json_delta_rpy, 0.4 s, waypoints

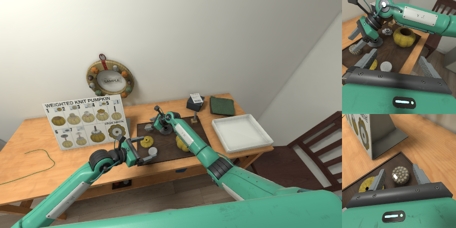R 698 79 69, 33 73 -59, 91 -41 0, 71. L 460 73 183, 45 -77 -45, -86 -51 0, 110. Base. Camera 134 -7 762, 68 -7 -73, -11 -99 0

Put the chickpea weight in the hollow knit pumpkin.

{"right": {"position": {"x": 2.0, "y": 5.9, "z": -29.6}, "rotation": {"roll": 0.0, "pitch": 0.1, "yaw": 0.1}}, "left": {"position": {"x": 0.2, "y": 0.1, "z": -0.1}, "rotation": {"roll": 0.1, "pitch": 0.0, "yaw": 0.0}}, "base": {"forward": 0.0, "left": -0.1, "turn_left": 0.0}}
